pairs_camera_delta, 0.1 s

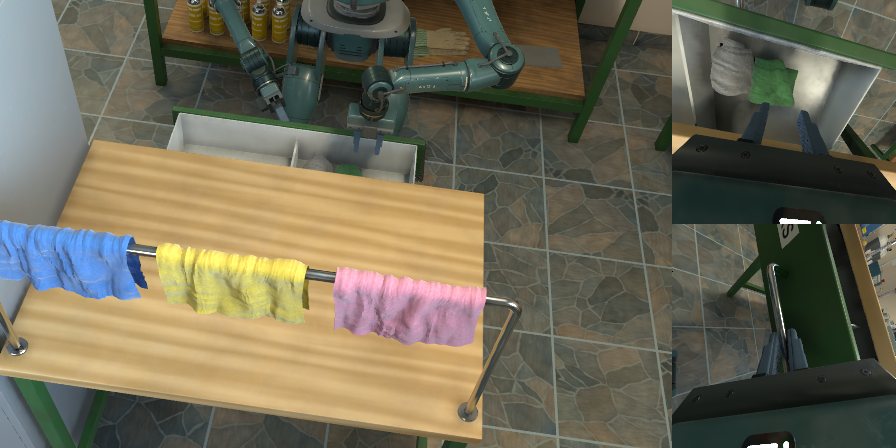R -125 -253 2100, 46 89 -6, -1 -6 -100, 12. L 76 -187 1917, -8 62 78, 99 14 -1, 40. Base. Camera 2210, 7 -61 -79

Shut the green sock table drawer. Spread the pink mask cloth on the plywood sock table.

R: position x=-2 y=+12 z=-9 rotation rx=-0.2 ry=+0.0 rz=+0.1 grip=-11 | L: position x=+5 y=-12 z=-13 rotation rx=-1.2 ry=+0.2 rz=-0.3 | base forward=+0 left=+0 turn_left=+0.0
